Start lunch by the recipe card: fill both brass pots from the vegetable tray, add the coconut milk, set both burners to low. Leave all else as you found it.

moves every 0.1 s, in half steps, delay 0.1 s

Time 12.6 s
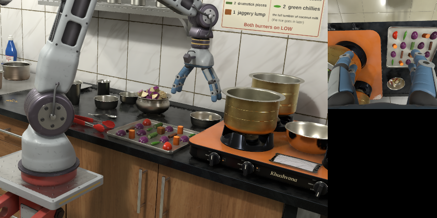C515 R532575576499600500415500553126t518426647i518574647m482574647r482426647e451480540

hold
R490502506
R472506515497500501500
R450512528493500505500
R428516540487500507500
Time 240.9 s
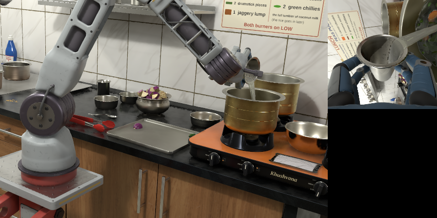C515 R566552576536513592481598494061t518462646i518539646m482536646r482464646e468486524

R513498488525500526500
R514496489523500525500
R513496488519500521500
R506498492512500513500
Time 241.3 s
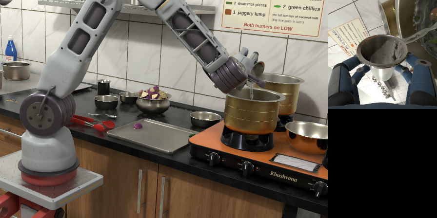C515 R569551573535504594464593509061t518462646i518539646m482536646r482464646e474489522

hold
hold
hold
hold
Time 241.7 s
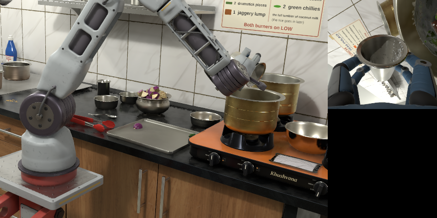C515 R569551573535503594462592511061t518462646i518539646m482536646r482464646e474489522

hold
hold
hold
R496496504501498494500
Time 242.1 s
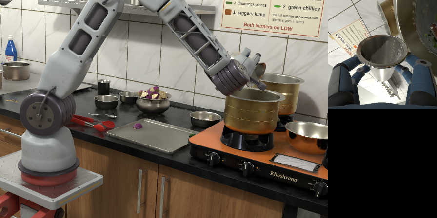C515 R569551573535503594462592511061t518462646i518539646m482536646r482464646e474489522

R492492507502494487500
R485492512502490479500
R478494518503486472500
R473496522502484470500
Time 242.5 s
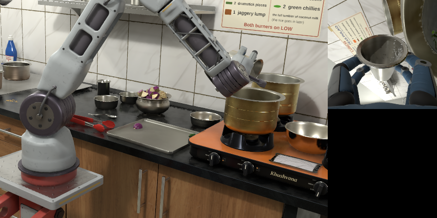C515 R566549576529497596475596510061t518462646i518539646m482536646r482464646e476490522

R473498522503482468500
R473500522504482466500
R469502527504482466500
R451504540503484468500
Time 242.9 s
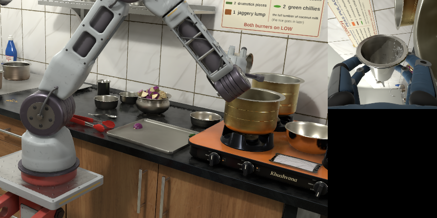C515 R559549581515490598498599510061t518462646i518539646m482536646r482464646e479492524

R429508556502484470500
R417508566504484471500
R415512567504484471500
R415514567503484472500
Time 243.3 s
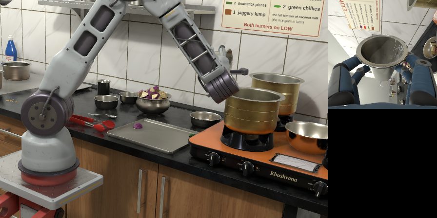C515 R543551594501487599519597513061t518462646i518539646m482536646r482464646e477490529

R415514567501484471500
R415514567502484470500
R415514567502484470500
R416516568504484471500
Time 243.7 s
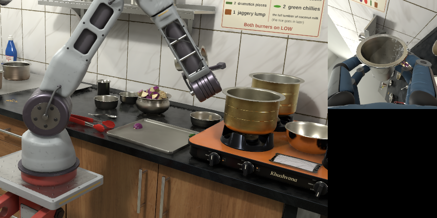C515 R525554608488487598538591517061t518462646i518539646m482536646r482464646e473489536

R415518567504484471500
R415518567501484471500
R416516568501484471500
R416518568502484470500
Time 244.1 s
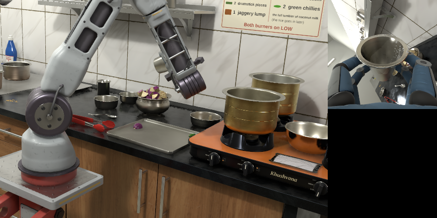C515 R506557623474489596554581524061t518462646i518539646m482536646r482464646e470488544

R415520567504484471500
R415520567503486472500
R416520568501486471500
R417518566502484470500
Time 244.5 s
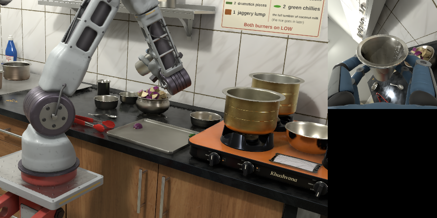C515 R488562638462495592567567532061t518462646i518539646m482536646r482464646e465487552

R417520566502484470500
R416522565504486471500
R415520567504486471500
R416522568501484471500
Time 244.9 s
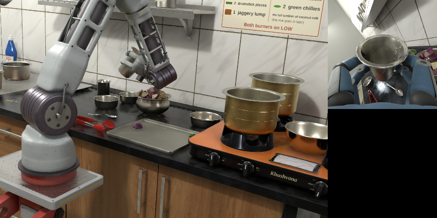C515 R470567652451502587576550541061t518462646i518539646m482536646r482464646e460488560

R417522566501486471500
R417526566502486470500
R416526565502486470500
R417528566502486470500
